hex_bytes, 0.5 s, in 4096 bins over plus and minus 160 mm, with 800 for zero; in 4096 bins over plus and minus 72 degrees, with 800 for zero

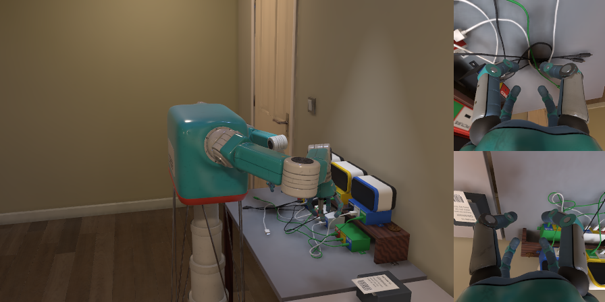R 325 601 1347, 15 99 6, 42 -12 90, 55, tips 0 -34 123, 34 0 123, 0 34 123, -34 0 123. L 224 696 1850, 4 100 8, -83 8 -55, 49, tips 0 31 123, 31 0 123, 0 -31 123, -31 0 123. Base. Camera 816, 0 27 96, 100 1 0

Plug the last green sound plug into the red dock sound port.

8008008008008008009008008008008008008008008008008008008003507469B27BF7904359DA800800800800800800800800800800800800800800800
